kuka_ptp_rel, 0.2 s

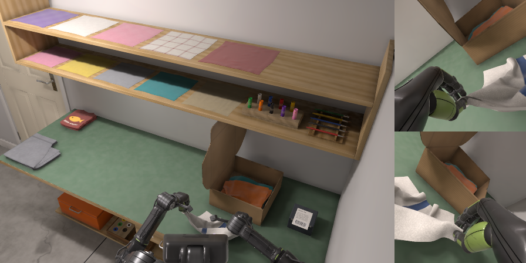R joints 73 6 -80 89 31 -82 68, 536 88 137, 12 0 -99, 97 20 12, 2, tips 17 42 122, 21 59 125, 4 59 125, -13 54 122, -28 57 109. L joints 18 35 4 112 29 -85 16, 511 366 126, 14 -1 -99, -98 -12 -13, 0, tips 16 -44 122, 21 -60 125, 4 -58 125, -13 -54 122, -28 -56 109. Torso joints 439. Base. Camera -407 -263 1384, 70 42 -58, 52 -85 0

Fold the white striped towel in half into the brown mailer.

R: PTP_REL {A1 1.58, A2 -0.45, A3 1.13, A4 0.61, A5 0.51, A6 -2.05, A7 -0.22}
R: GRIP(0.0)
L: PTP_REL {A1 1.38, A2 1.47, A3 1.32, A4 0.56, A5 1.96, A6 -1.08, A7 -0.79}
L: GRIP(0.0)
